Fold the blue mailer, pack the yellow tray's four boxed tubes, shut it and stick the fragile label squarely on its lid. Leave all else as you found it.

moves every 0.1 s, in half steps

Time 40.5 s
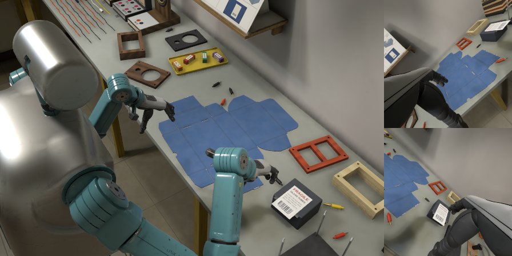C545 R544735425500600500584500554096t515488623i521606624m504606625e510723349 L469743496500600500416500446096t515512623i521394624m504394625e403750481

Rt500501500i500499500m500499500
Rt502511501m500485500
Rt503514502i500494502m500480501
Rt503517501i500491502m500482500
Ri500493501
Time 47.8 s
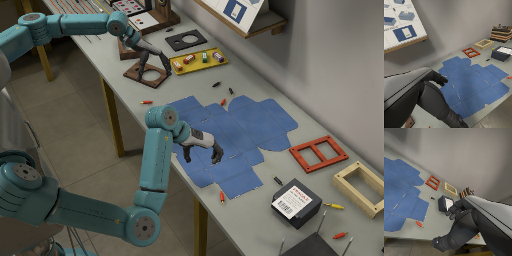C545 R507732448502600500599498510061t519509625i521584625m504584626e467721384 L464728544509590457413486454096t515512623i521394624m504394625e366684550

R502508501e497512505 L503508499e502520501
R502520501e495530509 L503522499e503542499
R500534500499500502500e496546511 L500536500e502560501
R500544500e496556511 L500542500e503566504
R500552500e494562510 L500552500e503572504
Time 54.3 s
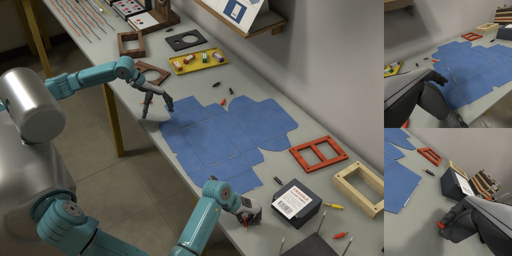C545 R545792433502600500599498510007t515532625i522554626m505554625e481761369 L464774544509590457413486453096t515512623i521394624m504394625e369752556

hold
R499510502
hold
R500500500500500500500
hold
Rt502512497i499493498
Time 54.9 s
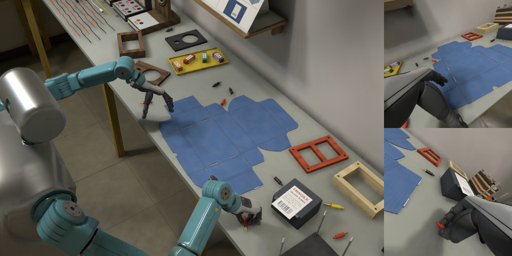C545 R545792433502600501599498510007t515532625i522554626m505554625e481761369 L464774544509590457413486453096t515512623i521394624m504394625e369752556

R500502500
Rt502511497i499494498m500496498
Rt500504499i499497499m500498499
Rt500499500i500501500m500501500
Rt500499500
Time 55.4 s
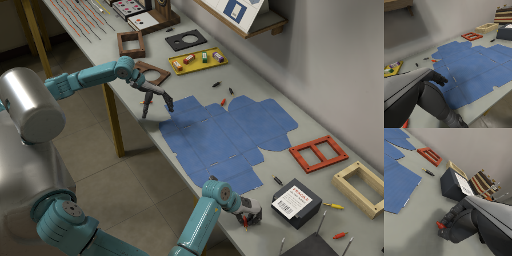C545 R545792433502600501599498510010t516530625i522555627m505554625e481761369 L464774544509590457413486453096t515512623i521394624m504394625e369752556

Rt500499500i500502500m500502500
Rt500498500i500502500m500503500
Rt500495500i500505500m500505500
Rt500489500i500515500m500512500
Rt500485499i500517498m500514500
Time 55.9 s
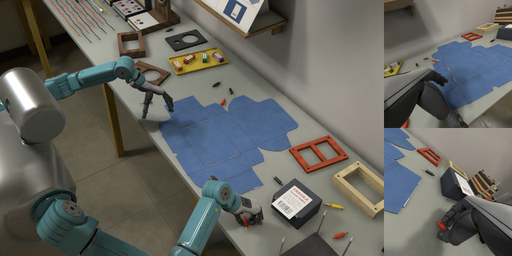C545 R545792433502600501599498510026t516523625i522565627m505564625e481761369 L464774544509590457413486453096t515512623i521394624m504394625e369752556

Rt499486499i499517497
Ri499506499
Ri500499500
Rt500501500i500496501
Rt500505501
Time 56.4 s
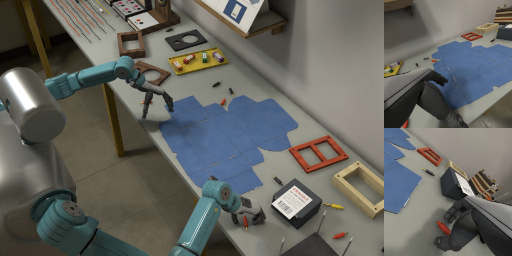C545 R545793433502600501599498510044t515513624i521573625m505572625e481761369 L464774544509590457413486453096t515512623i521394624m504394625e369752556

hold
Rt500505501i500499500
Rt500504500
Rt500504500
R500500500
R500488500
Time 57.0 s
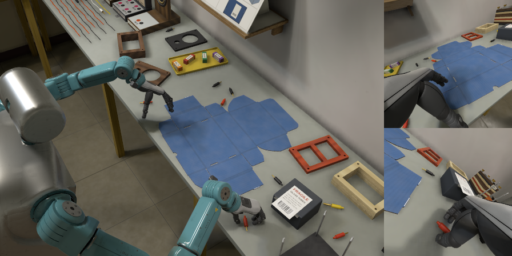C545 R545792433502600500599498510037t515519625i521572625m505572625e481761369 L464774544509590457413486453096t515512623i521394624m504394625e369752556

R500470500
R502450501500500500500
R500440500t500501500
R499456502t500502500
R500482500
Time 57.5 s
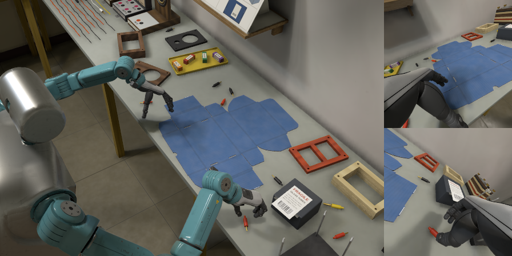C545 R545781433502600500599498510036t515521625i521572625m505572625e484757370 L464774544509590457413486453096t515512623i521394624m504394625e369752556

hold
hold
Rt505495500i500496500m500496500
Rt513479499i501491500m499488499
Rt512476500i501491500m500483492
Rt512481500i500490500m501483492
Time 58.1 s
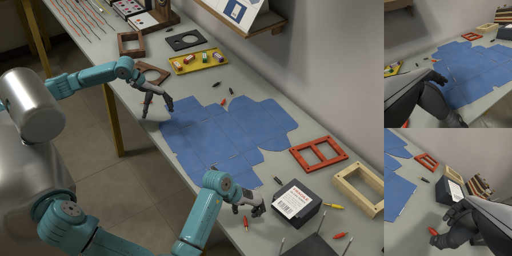C545 R545781433502600500599498510043t526505625i522564626m504560623e484757371 L464774544509590457413486453096t515512623i521394624m504394625e369752556

Rt512486498i499489498m501484491
Rt513488495i499488497m500486489
Rt515492495m500486489
Rt515495495m500488488
Rt513498496m501489487
